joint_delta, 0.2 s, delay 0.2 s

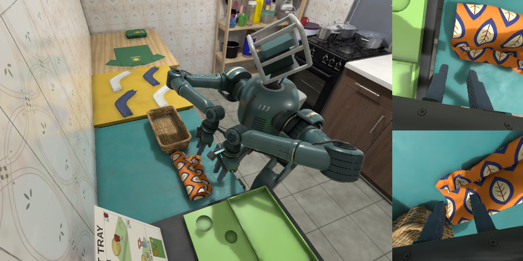R joints 101 18 -92 117 -94 95 -52, 375 -29 87, 27 -10 -96, 49 87 5, 38. L joints 131 42 -120 127 -79 67 -115, 392 143 112, 24 -5 -97, -21 -98 0, 30. Torso joints 247. Base. Camera 741 532 810, -39 -63 -67, -86 51 2

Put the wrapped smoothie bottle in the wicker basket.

R500477508411539508607512 L538543521398685665332500 T499 B500500500
